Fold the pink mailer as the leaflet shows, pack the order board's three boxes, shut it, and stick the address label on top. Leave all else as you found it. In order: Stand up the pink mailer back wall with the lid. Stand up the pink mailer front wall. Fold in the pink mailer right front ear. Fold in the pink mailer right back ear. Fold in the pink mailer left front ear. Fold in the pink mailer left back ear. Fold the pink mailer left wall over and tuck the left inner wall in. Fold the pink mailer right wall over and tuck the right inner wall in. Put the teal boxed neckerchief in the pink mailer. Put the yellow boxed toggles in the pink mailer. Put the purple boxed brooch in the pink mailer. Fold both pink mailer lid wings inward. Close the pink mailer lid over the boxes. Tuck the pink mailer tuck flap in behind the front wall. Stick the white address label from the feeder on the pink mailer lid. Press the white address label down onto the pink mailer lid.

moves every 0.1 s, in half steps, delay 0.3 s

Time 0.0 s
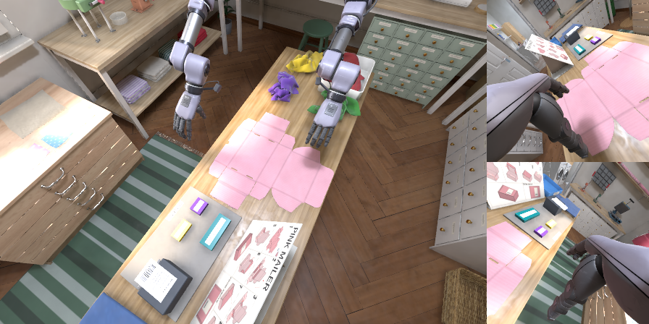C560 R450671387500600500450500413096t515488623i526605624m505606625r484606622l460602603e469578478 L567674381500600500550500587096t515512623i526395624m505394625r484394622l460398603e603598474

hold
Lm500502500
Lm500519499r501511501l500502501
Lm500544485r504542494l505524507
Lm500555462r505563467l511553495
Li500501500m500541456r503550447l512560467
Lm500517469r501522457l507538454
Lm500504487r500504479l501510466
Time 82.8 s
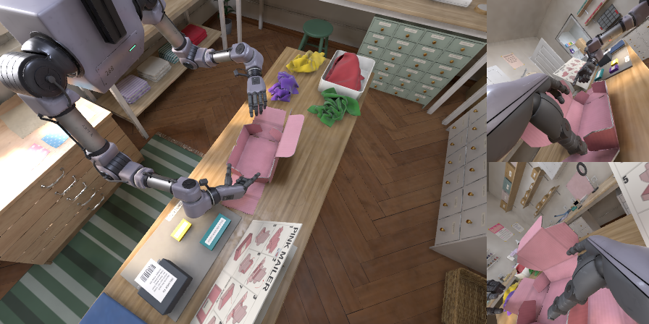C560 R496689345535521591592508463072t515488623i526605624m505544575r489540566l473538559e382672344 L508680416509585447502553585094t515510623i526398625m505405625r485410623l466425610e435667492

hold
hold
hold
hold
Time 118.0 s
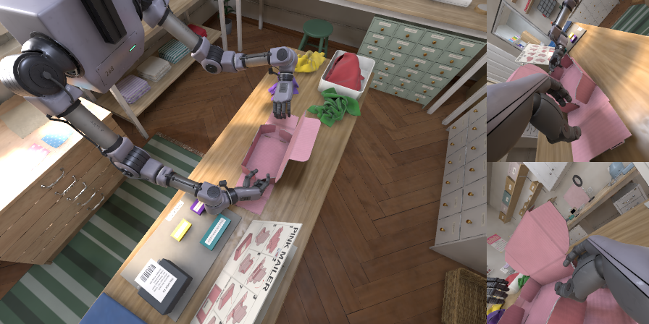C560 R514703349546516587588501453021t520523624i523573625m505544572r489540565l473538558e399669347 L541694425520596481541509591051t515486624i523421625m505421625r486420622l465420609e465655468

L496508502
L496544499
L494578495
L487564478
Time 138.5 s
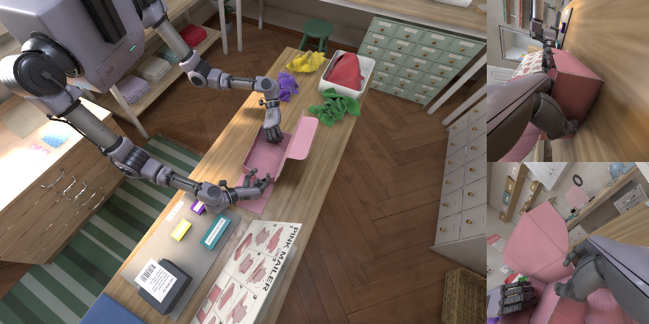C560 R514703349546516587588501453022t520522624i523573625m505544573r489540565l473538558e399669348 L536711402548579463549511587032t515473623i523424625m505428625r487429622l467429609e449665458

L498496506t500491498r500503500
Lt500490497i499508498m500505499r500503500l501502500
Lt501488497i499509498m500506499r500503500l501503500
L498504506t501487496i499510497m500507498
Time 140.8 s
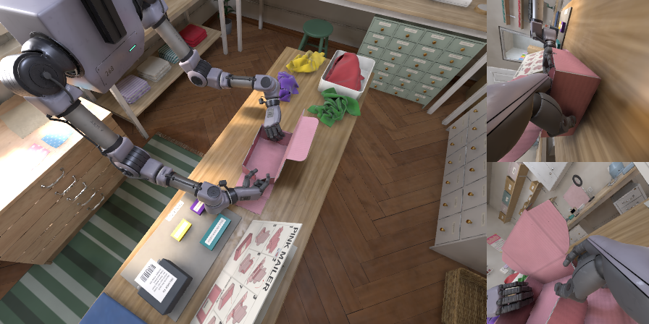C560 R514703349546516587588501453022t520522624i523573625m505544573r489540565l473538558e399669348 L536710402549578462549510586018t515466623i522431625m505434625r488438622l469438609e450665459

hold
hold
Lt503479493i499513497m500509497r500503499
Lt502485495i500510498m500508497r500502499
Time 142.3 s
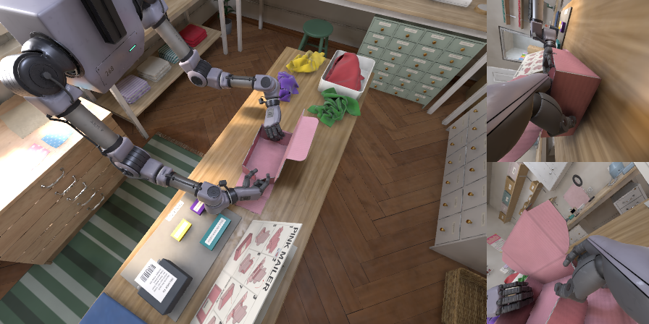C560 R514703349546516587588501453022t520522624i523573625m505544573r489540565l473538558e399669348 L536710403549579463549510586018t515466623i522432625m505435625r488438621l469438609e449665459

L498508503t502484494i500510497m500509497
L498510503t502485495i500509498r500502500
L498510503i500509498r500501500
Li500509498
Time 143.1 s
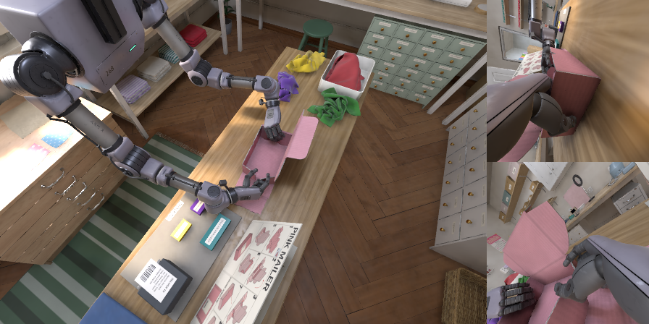C560 R514703349546516587588501453022t519522624i523573625m505544573r489540565l473538558e399669348 L537711403549578462549510586017t515466623i522433625m505436625r488438622l469439609e450665459

L498502503492500504500t502477491i499513496m500510496
L498502506484500508500t502476490
L498502506479500512500t503475490i499514496m500511496l500501500
L499500504482500511500i499513496r500504499
L498500503488500506500l500503499
Li500509497r500505498
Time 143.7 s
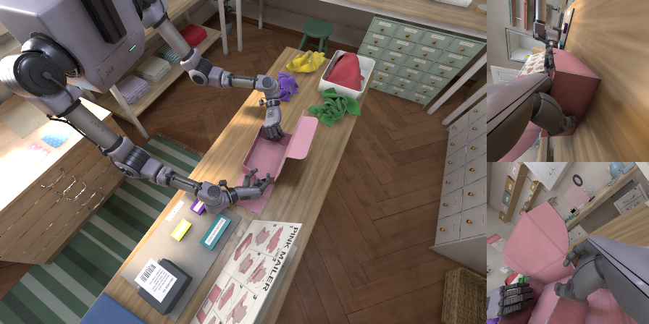C560 R514703349546516587588501453022t519522624i523573625m505544573r489540565l473538558e399669348 L537711403546577456549519585015t514465623i522435625m505436625r488438622l469439609e452664462

L497500500
hold
Lt505476490l500503499
hold
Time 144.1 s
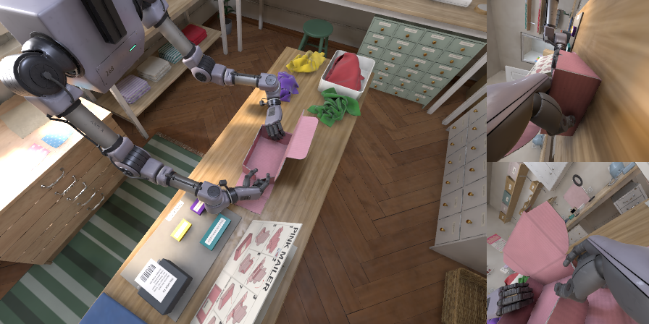C560 R514703349546516587588501453022t520522624i523573625m505544573r489540565l473538558e399669348 L537711403543576451548527584012t514465623i522437624m505438625r488438622l469437609e453663464

hold
hold
Lt505477491i500507498l500502500
hold
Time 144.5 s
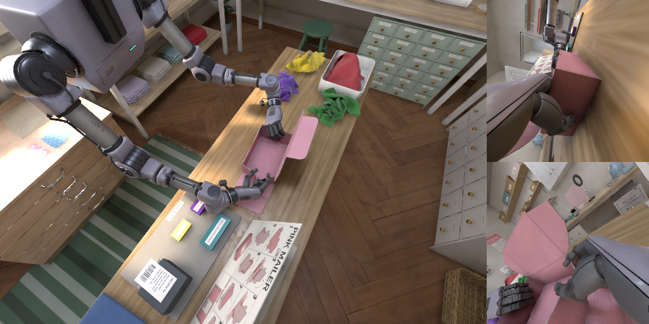C560 R514703349546516587588501453022t520522624i523573625m505544573r489540565l473538558e399669348 L537711403543576451548526584012t514465623i522438624m505438625r488438622l469437609e453663464

L497502500503498500500
L496506499512498494500i500507498l500504499
L495508496520500490500
L494510495524500488500
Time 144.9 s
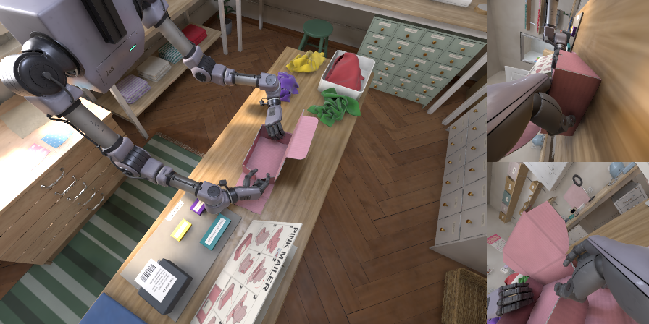C560 R514703349546516587588501453022t520522624i523573625m505544572r489540565l473538558e399669348 L537711403543576451548526584012t514465623i522438624m505438625r488438622l468436609e453663464

L494510498i500508497r500503499l499500500
L494510501496500502500
L496510505482500511500
L496510505477500515500
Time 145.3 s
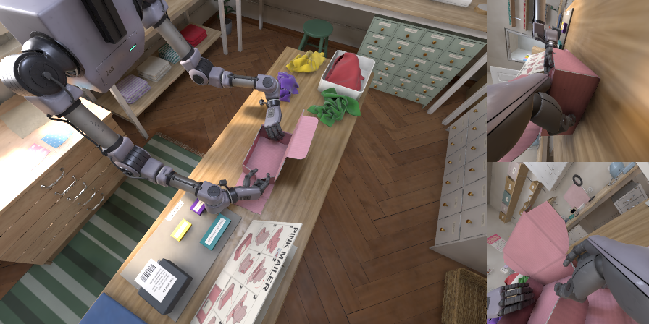C560 R514703349546516587588501453022t519522624i523573625m505544572r489540565l473538558e399669348 L537712403549578461549512586011t515464623i522438624m505439624r488440621l469440609e450665460

L496510502485500511500
L494508501499500502500i500507498r500503499
L496508499507498498500
L496508499506498499500
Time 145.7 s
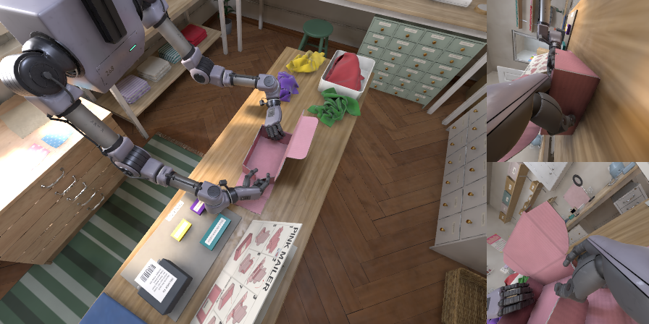C560 R514703349546516587588501453022t520522624i523573625m505544572r489540565l473538558e399669348 L537712403545576454549522585011t514464623i522438624m505439624r488438621l469438609e452664463

hold
hold
L494508498511500495500t505482493i501505499m500508497r500502499l500501500
L492508497523500489500t504488496i501502500m500506498
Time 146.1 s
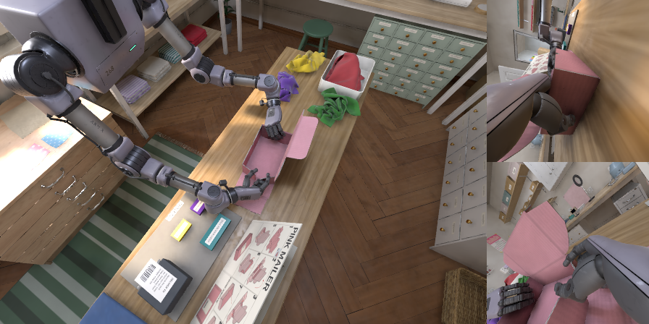C560 R514703349546516587588501453022t520522624i523573625m505544573r489540565l473538558e399669348 L537712403546577455548521585011t514463623i522438624m505439625r488438621l469437609e452664462

L492510494527500487500t503493498i501501500m500505498r499501500l500499500
L491510496525500489500t502496499i501500500m500504498r499500500l500499500
L491510499518500493500t501497499i501500500m500503499
Lt501498500i501499500m500501500l500499500
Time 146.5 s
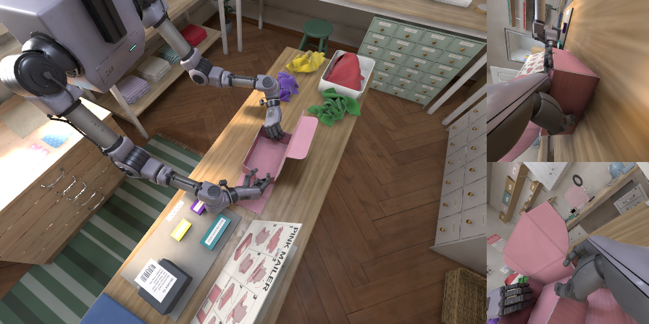C560 R514703349546516587588501453022t519522624i523573625m505544572r489540565l473538558e399669348 L537712403549578461549512586011t515464623i522437625m505439624r488439621l469438609e450665460

L496506502t500498499r500499501
hold
Lt501494498i500502499m500501500
L496504502493500502500t502486496i499507499m500503500r500502499
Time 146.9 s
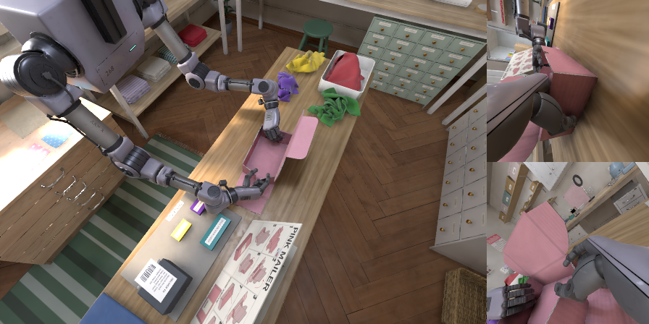C560 R514703349546516587588501453022t519522624i523573625m505544573r489540565l473538558e399669348 L537712403554579470550498587014t515466624i522436625m505440624r488439621l469437609e447666455

L498502503487500508500t502486496
L498502503483500510500t502483495i499507499m500504499r500502499
L498500503484500508500t503481493i499508497m500505497
L498500503487500508500
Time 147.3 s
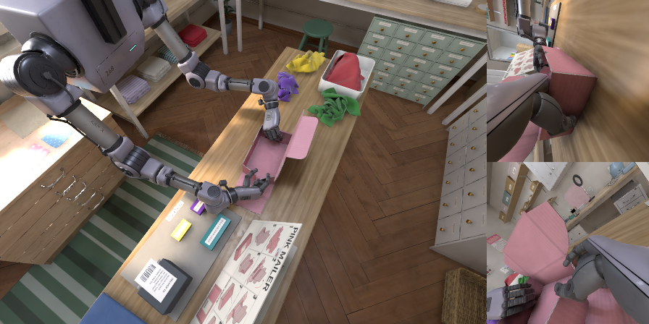C560 R514703349546516587588501453022t519522624i523573625m505544573r489540565l473538558e399669348 L537712403552579467550504587012t515465623i522437625m505439625r488439621l468436609e448665457

L498500503487500508500t503484494i500507497
L496500502487500508500i500506498m500505498
L496500502487500508500
L497500500t504481493i500507498m500506498r500502499
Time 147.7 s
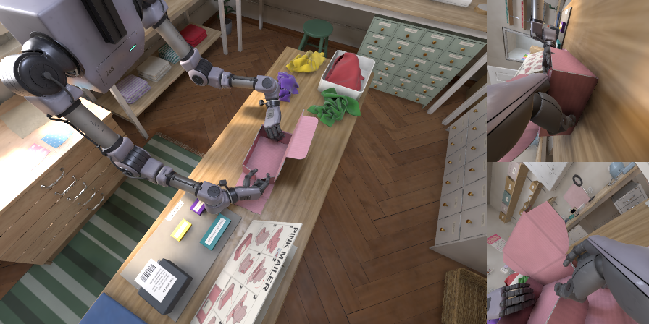C560 R514703349546516587588501453022t519522624i523573625m505544573r489540565l473538558e399669348 L537712403548578460549514586011t515464623i522438624m505439625r488439621l468436609e450665460

Lt505479491i499508497m500507497r500503499
Lt505476490i499509497m500508497r500504499
hold
hold
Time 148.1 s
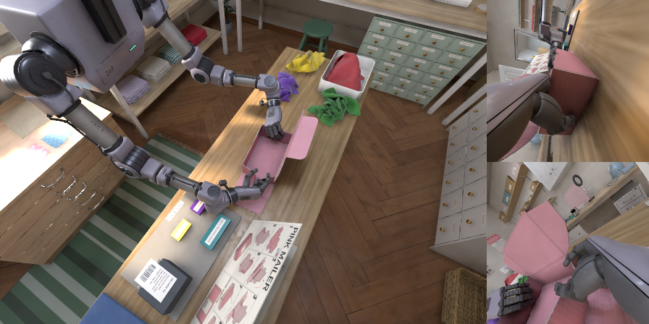C560 R514703349546516587588501453022t519522624i523573625m505544573r489540565l473538558e399669348 L537712403545577455548522585010t514464623i522439624m505439625r488438621l468436609e452664462

Lr500504499l500501500
Ll500501500
hold
L496506499t505482493i500504498m500505497
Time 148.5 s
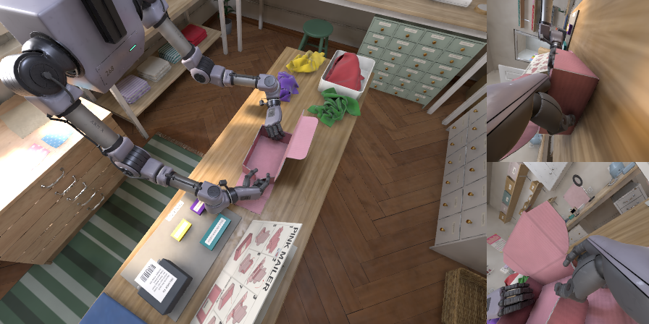C560 R514703349546516587588501453022t519522624i523573625m505544573r489540565l473538558e399669348 L537712403545577455548521585008t514463623i522440624m505440625r488439621l468436609e452664462

L496514499502500497500t504487495i500501499m500504498r500503499
L496518499505500496500t504490497i500499500m500503499
L494526498508500496500t504492498m500503499
L494534498506500495500t503494499r500502499
L491540499505500494500t501494498i500501500m500502499r500501500
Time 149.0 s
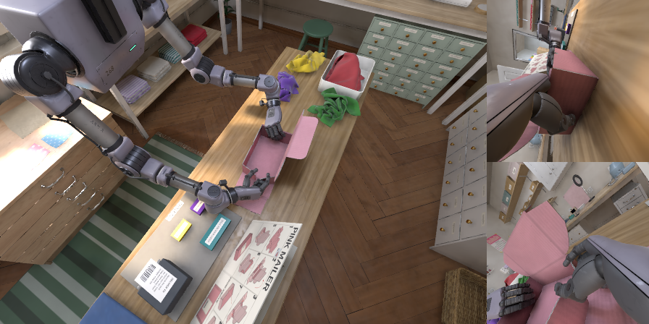C560 R514703349546516587588501453022t519522624i523573625m505544573r489540565l473538558e399669348 L537712404546577456548519585009t515463623i522440624m505440625r488439621l468437609e452664462

L491544499t500494498
L490544500502498494500t500495498r500500501
Lt501496499i500501500m500502500r500501500
hold
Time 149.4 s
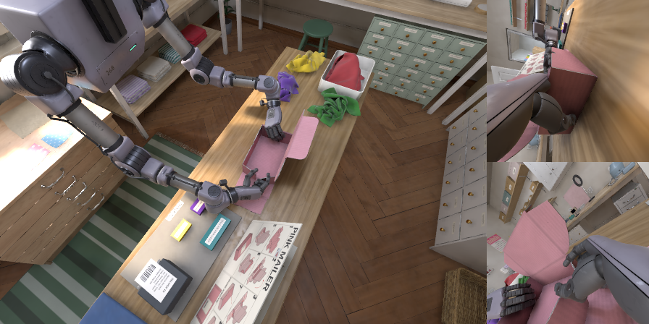C560 R515703349546516587588501453022t519522624i523573625m505544573r489540565l473538558e399669348 L537713403547578459549515586009t515463623i522438624m505439625r488439621l469437609e451664460

Lr500502499
L487546501t501491497i500504499m500504498
L487550501t502486495i499507498m500506498r500503499
L487554501t502485495
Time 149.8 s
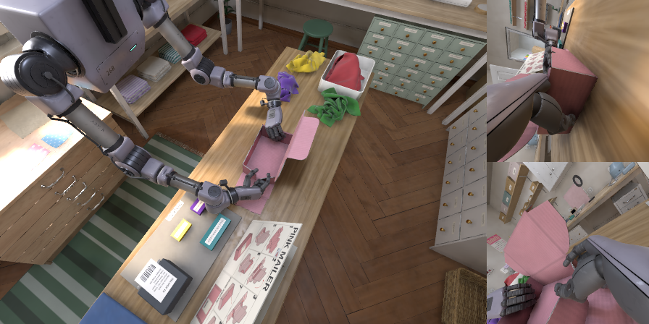C560 R515703349546516587588500453022t519521624i523573625m505544573r489540565l473538558e399669348 L538713403546579459549516586010t515463623i522438625m505439625r488439622l469437609e452664460

L486560502
R490504500500500500500 L490504500500500500500
R490504500
Lt504484494i499507498m500506498
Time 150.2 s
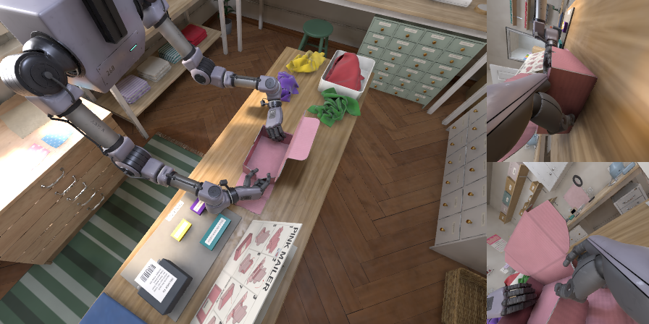C560 R515703349546516587588500453022t519521624i523573625m505544573r489540565l473538558e399669348 L538713403546579459549516586008t514462623i522439624m505439625r488439622l469437609e452663460

hold
Rl500499501
hold
Lt503478491i499510497m500508497r500503499
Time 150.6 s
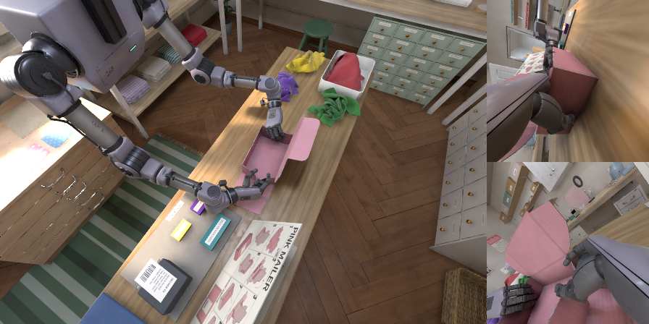C560 R514702349546516587588500453024t518520624i523574626m505544573r489540565l473538558e399669347 L537713403544580460549516586008t514462623i522439624m505440625r488439622l469437609e453663459

L494504501495498494500t503475489i499511496m500508496
L494504501493498492500i499512496m500509497l500501500
L492504501491500491500t504475489r500503499
L492504501491500491500i499510496
Lt504474488
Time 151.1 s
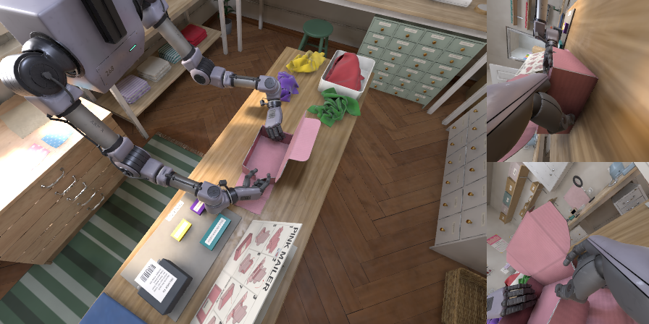C560 R514702349546516587588500453024t517520624i523575626m505544573r489540565l473537559e399669347 L537713403546579459548517586006t514462623i522441624m505441625r488440622l469437609e452664460

Lm500507496
hold
hold
L494512501496502492500t502477490i500507497m500506497
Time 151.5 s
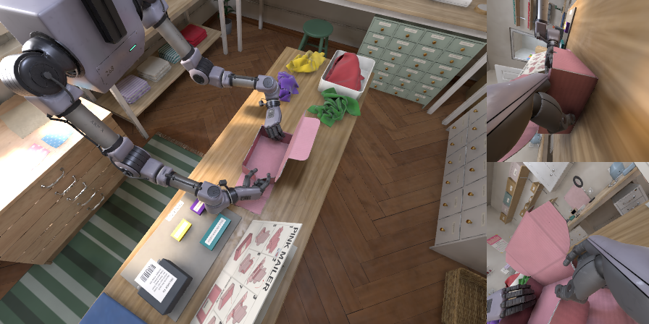C560 R514702349546516587588500453025t517519624i523574626m505544573r489540565l473537559e399669347 L537713403547577458548518586006t514462623i521442624m505442626r488440621l469437609e451664461

L493518500499502492500t502481492i500505498m500505497
L493526500500502490500t501484494i500503499m500504498r500502500
L492532501500502490500t502486495i500504499
L492540501500500490500t502488496i500503499
L490546500501502488500t502489497
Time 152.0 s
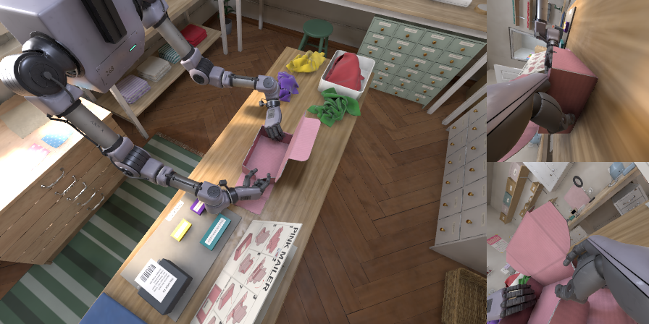C560 R515702349546516587588500453025t517519624i523574626m505544573r489540565l473537559e399669347 L537713403547578458548517586006t514462623i521442624m505441625r488440621l469437609e451664461

L489548502t502490497i500503499r500503499
L489548502498500489500t502491497m500504498
Li500503499
Lt501492497
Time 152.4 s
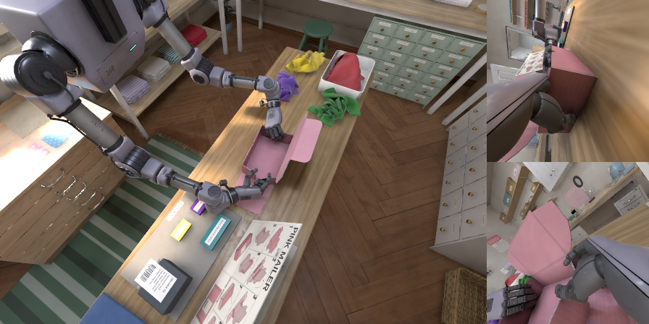C560 R515702349546516587588500453026t517519624i523575626m505544573r489540565l473537559e399669347 L538713403547579460549515586006t515462623i522441624m505441625r488440622l469437609e452664459

Lt501493498i500502500m500504499r500502499
R488510503 L482548504t501494498
R488512503 L481550506t501495499i500501500m500503499
R486514505 L481552506499500487500t501496499r500502499
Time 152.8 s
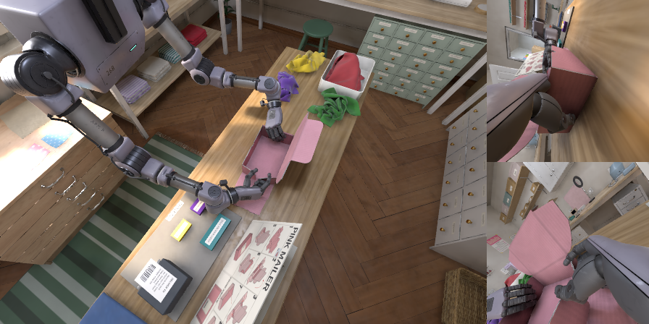C560 R515702349546516587588500453026t517519624i523575626m505544573r489540565l473537559e399669347 L538713403547579460548515586007t515462623i522441624m505440625r488440622l469437609e452664459

R485516507 L481552506501500486500i500500499l500499500
R484516505 L479554505502500484500t501497499r500501500
L479556505503500485500m500503499
Li500501500
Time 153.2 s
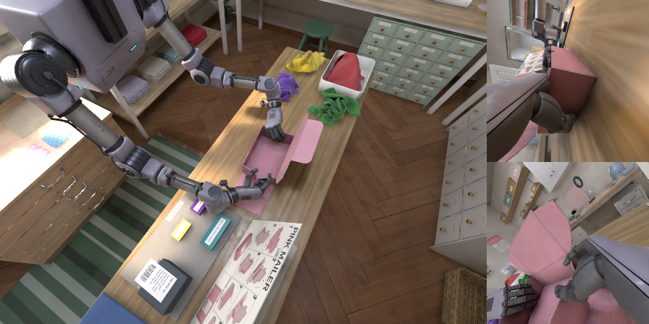C560 R515702349547515587588499453026t518519624i523575626m505544573r489540565l473537559e399669347 L538713403547579460549515586007t514462623i522440625m505440625r488439622l469437609e452664459

R487504501500500500500 L487506501500500500500
hold
hold
Lr500502499
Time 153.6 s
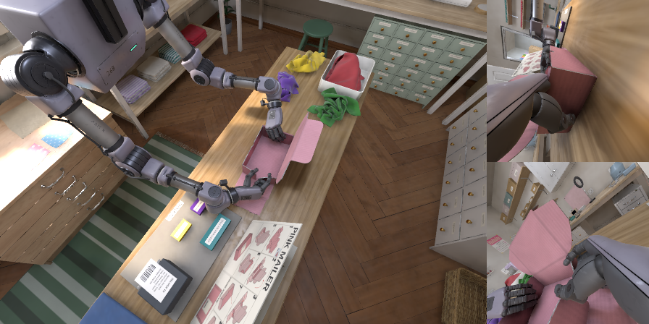C560 R515702349547515587588499453025t518519624i523575626m505544573r489540565l473537559e399669347 L538713403547580462549513586008t515462623i522439624m505440625r488439622l468436609e452664459

Lm500502500
Lt500495499i500501500
L494506501490500497500t501487495i500505498m500504498
L492508501477502498500t502477490i499510496m500507496r500503499l500501500
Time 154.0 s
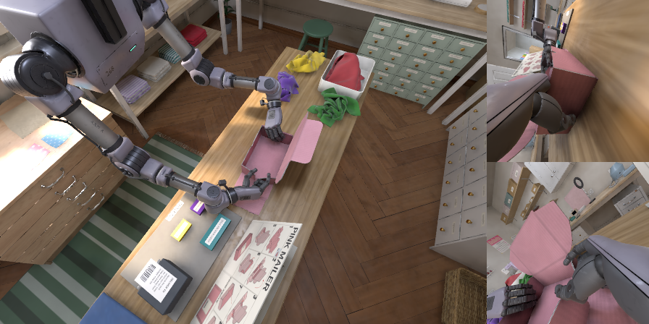C560 R514702349547515587588499453026t517519624i523576626m505544573r489540565l473537559e399669347 L537713403545581462549514586008t515463623i522440625m505441625r488440622l468436609e452664458

L490516503478500496500t503473488i499511496m500508496
L491526506i499508497m500506497
L488536506496502495500t503473488i499509497m500507497r500504499
L486542505501504491500
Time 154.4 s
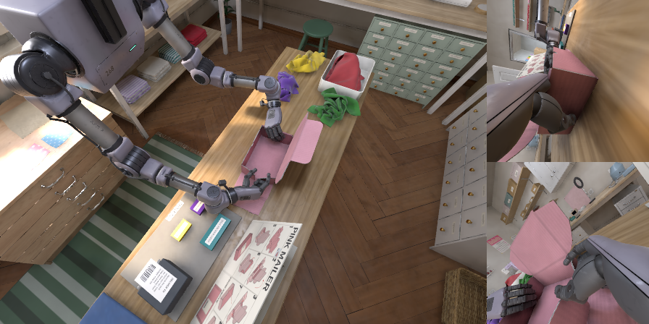C560 R514702349547515587588499453027t517518624i523576626m505544573r489540565l473537559e399669347 L537713402545578456549520585007t515464624i521442623m505442625r488440621l468436609e453663461

L485546504508500486500
L483548503516496482500
L481546499520492480500
L481546496521488478500
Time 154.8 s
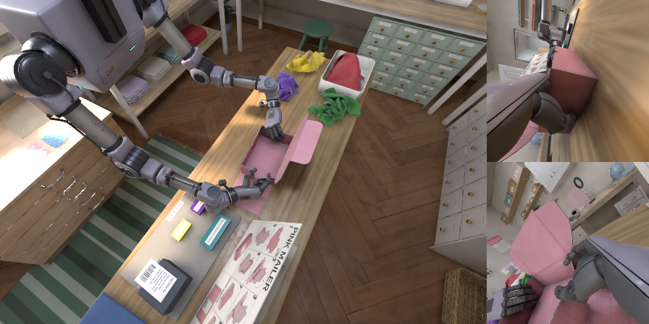C560 R514702349547515587588499453028t517517624i523575626m505544573r489540565l473537559e399669347 L537713402546577456548521585005t515463623i521444623m505442625r488440622l468436609e452664461

L481544499514490481500
hold
R493506502
hold
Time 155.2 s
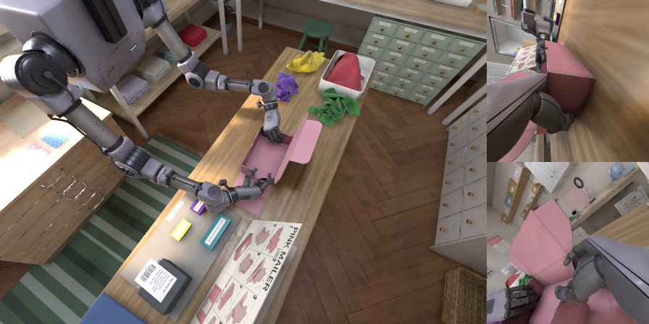C560 R515702349547515587588499453027t517517624i523575626m505544573r489540565l473537559e399669347 L537714402555578471543503590004t513461623i521443623m505442625r488441622l469437609e445667455

hold
R490496500t498496500i500504500m500500501 L488536503500502500500
R486484499t498488501i501511501 L488526503496502502500
R472478487t499483500i501517500r500500501 L490516503493502502500
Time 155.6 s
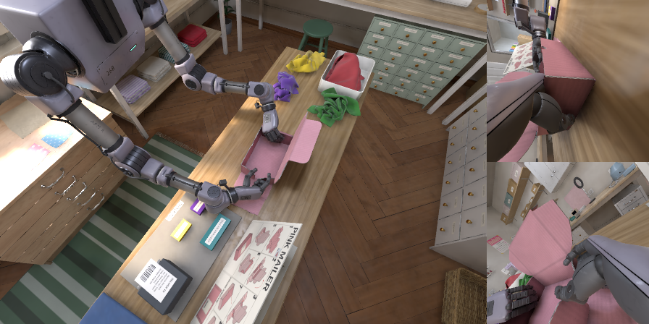C560 R515702349547515587588499453027t517517624i523576626m505544573r489540565l473537559e399669347 L536714402558576473542501591004t513462623i521443623m505443625r488442621l469437609e443668455

R458478472499500502500t500485500i501514500 L492508501493502502500
R456490465490496507500i501508499 L490504500
R468500469476492512500
R478506469468490516500 Lr500505498l500501500
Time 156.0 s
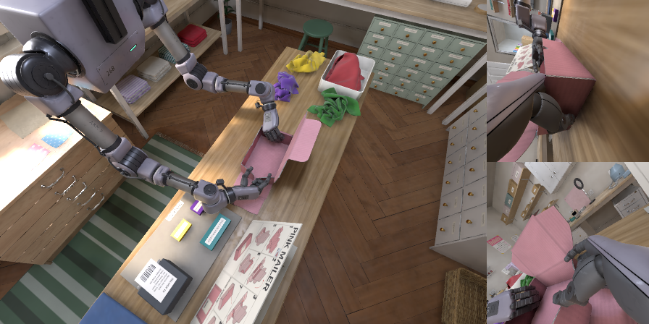C560 R510698346547516587588499453051t515502625i525592626m505544574r489540566l473537559e393671347 L536714402556577469542505590004t513462623i521443624m505442625r488441622l469437609e444667456

R481508471467490518500
R487516483468492516500
R496524499473496513500
R502528511475500511500
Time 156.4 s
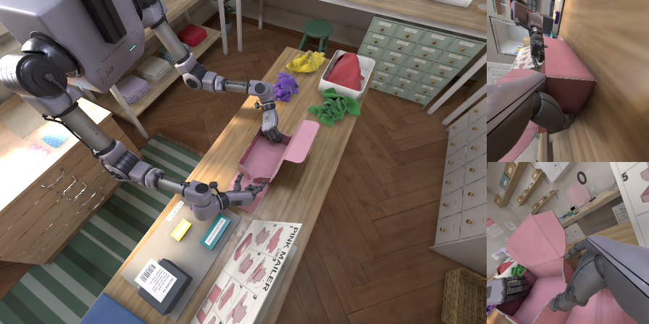C560 R504699340539535585591500458056t515498625i525594626m505544574r489540566l473537559e390671345 L535714402556577469543506590004t513461623i521443624m505442625r488440622l469438609e444667457

R503528512475500511500
R512520534482500507500
R526508559493500502500
R534502572
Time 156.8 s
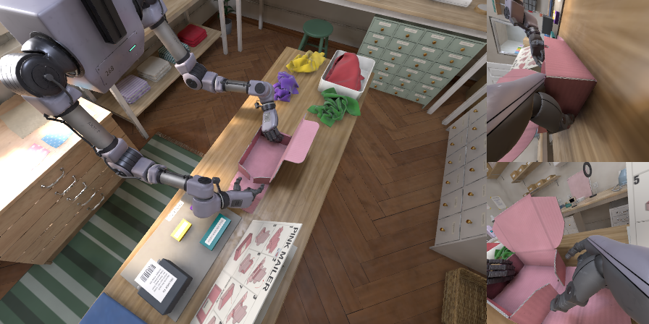C560 R503705340533556576592501460056t515498625i525594626m505544574r489540566l473537559e392671348 L535714402556577469543506590004t513461623i521443624m505442625r488440622l469438609e444667457

R532500568 L499504502497500500500
R526500559
R520502547
R512502528t501501500
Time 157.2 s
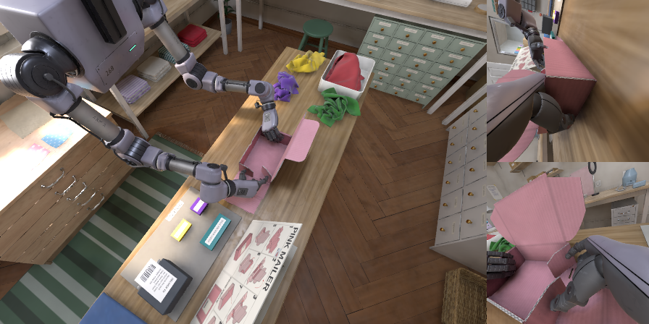C560 R509706351532560573592501460056t515498625i525594626m505544574r489540566l473537559e397671359 L536714402556577469543505590004t513461623i521443624m505442625r488441622l469438609e444667457

R503500510
R489500477
R473500446t501499499i500502500
R459496418
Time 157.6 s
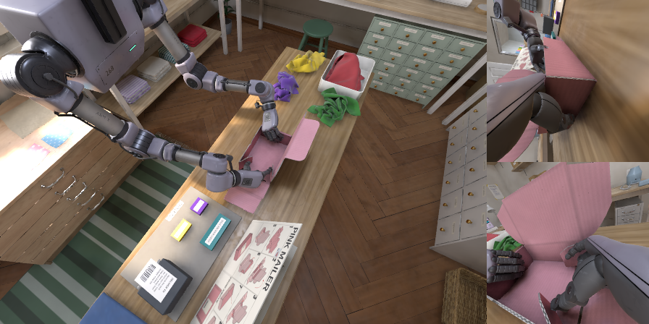C560 R513706360532560573592501460055t515499625i525593626m505544574r489540566l473537559e401669367 L536714402556577468543506590004t513461623i521443624m505442625r488441622l469438609e444667457

R448490402
R432480410t500499500
R416472431i500499500
R436480463
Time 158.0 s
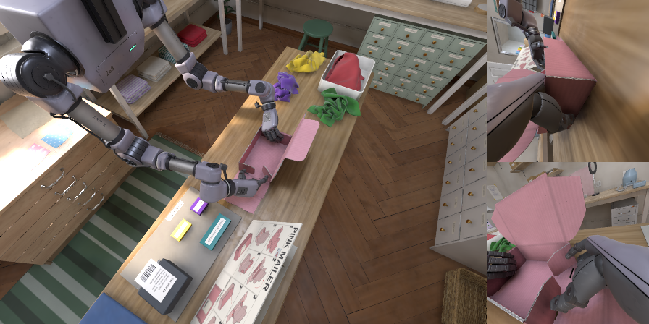C560 R507706347532560573592500460056t516499624i525595626m505544574r489540566l473537559e397671359 L536714402556577468543506590004t513461623i521443624m505442625r488441622l469438609e444667457

R472492487
hold
hold
hold
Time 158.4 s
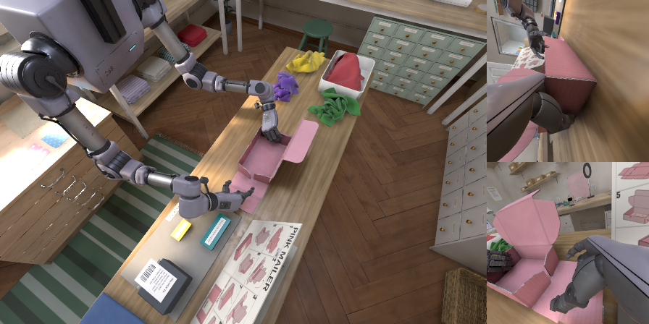C560 R493701334532561573592500460056t516498624i525594626m505544574r489540566l473537559e383673346 L535714402556577468543507590004t513461623i521443624m505442625r488440622l469438609e444667457

hold
Rm500500501
Rt499499500i500503500m500500508r500499503l500500501 Lt505476490m500509496l500501500
Rt499495500i501506500m500510530r501497519l501498511
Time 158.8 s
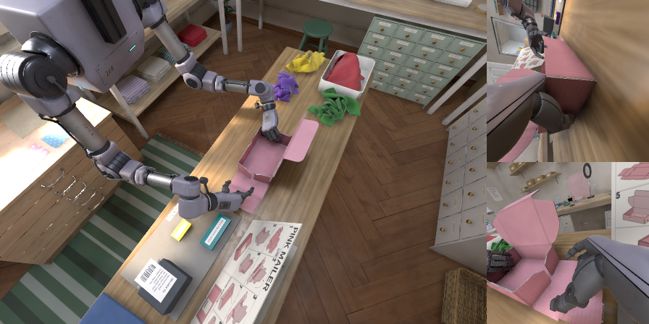C560 R493701335532560573592500460056t516498624i525594626m505544574r489540566l473537559e382673346 L535714402556577468543507590004t513461623i521443624m505442625r488440622l469438609e444667457

Rt500492499m500538546r499519546l499506534
Rt500492499i501507499m500559540r496552551l493535547
Ri501506499m500552520r495566533l488561532
Rm500524503l489552511
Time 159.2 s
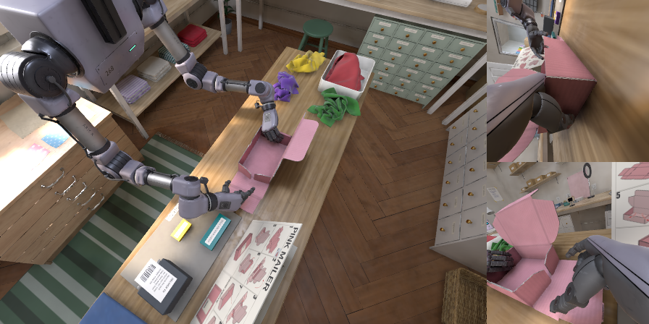C560 R493701335532560573592500460064t515495624i525599626m505547595r489537579l474535566e382673346 L535714402556577468543507590004t513461623i521443624m505442625r488440622l469438609e444667457

Rm500509499l494529496
Rr499506498l497512495
Rl498507497
R496498502494494495500t500507501i500497500m500496500r500499499l503486504 L499506509
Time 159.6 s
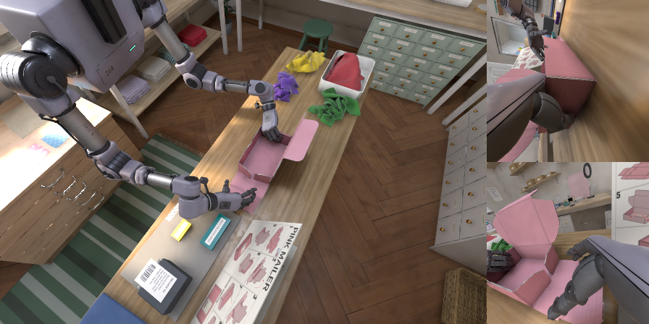C560 R493701335532560573592500460096t515488623i526604625m505603625r484603623l462593607e382673346 L535714402556577468543507590004t513461623i521443624m505442625r488440622l469438609e444667457

R488496506477480481500t500510501i499494500m500492500r500495500l503488505 L495506524
R483494510462468467500t500512501i499491500m500489500r501491500l501496502 L490504537
R478494513457462464500t500511500i499492499m500489500r501490500l500501500 L487504545
R478494513457462464500t500511500i499492499m500489500r501489500l501497501 L489506546
